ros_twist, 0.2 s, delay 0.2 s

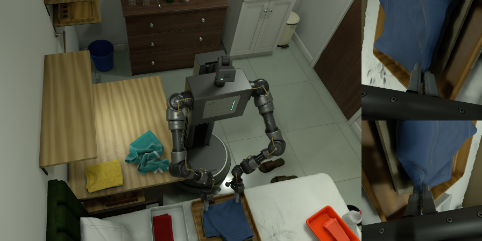R 539 -151 527, 68 -15 -71, 73 14 67, 5. L 536 68 528, 69 -15 -71, -73 -6 -69, 6. Base. Camera 1050 -561 2429, -54 19 -82, 26 96 5

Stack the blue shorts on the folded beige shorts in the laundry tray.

right_twist: {linear: {x: -0.004, y: -0.001, z: -0.003}, angular: {x: 0.00, y: 0.00, z: 0.00}}
right_gripper: {position: 0.000}
left_twist: {linear: {x: -0.002, y: 0.001, z: -0.002}, angular: {x: 0.00, y: 0.00, z: 0.00}}
left_gripper: {position: 0.003}
cmd_vel: {linear: {x: 0.000, y: 0.000}, angular: {z: 0.00}}
